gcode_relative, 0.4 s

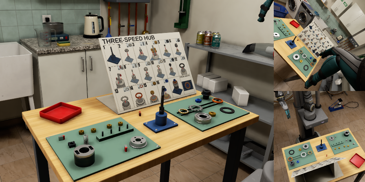R 276 -271 364, 0 0 -100, 100 0 0, 81, tips 13 -10 103, 18 89 104, 3 90 105. Base. Camera -49 511 422, 72 -60 -36, -63 -78 3

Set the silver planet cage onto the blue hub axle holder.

G91 G1 X0.9 Y0.2 Z-0.2
M100 (base) 27.5 38.1 -4.9
